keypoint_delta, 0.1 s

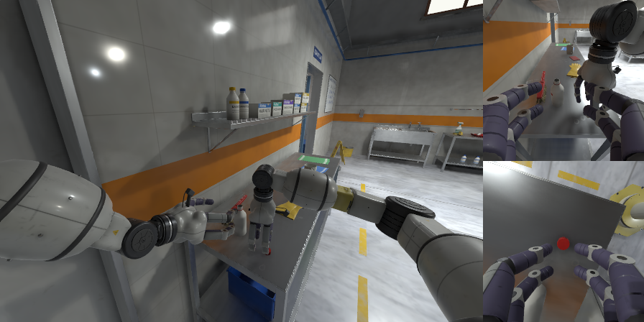R 94 620 664, 0 100 0, -29 0 -96, 49, tips 29 -37 234, 29 38 234, -29 38 234, -29 -38 234. L -91 429 612, 52 35 78, 83 0 -56, 100, tips 29 63 235, 29 -63 235, -29 -63 235, -29 63 235. Camera 675, 0 31 95, 100 0 0

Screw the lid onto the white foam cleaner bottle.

R500526501496500489503500511t500504499i500494498m500494498r500506498 L500500500504500498497500503t500500500i500500500m500500500r500500500
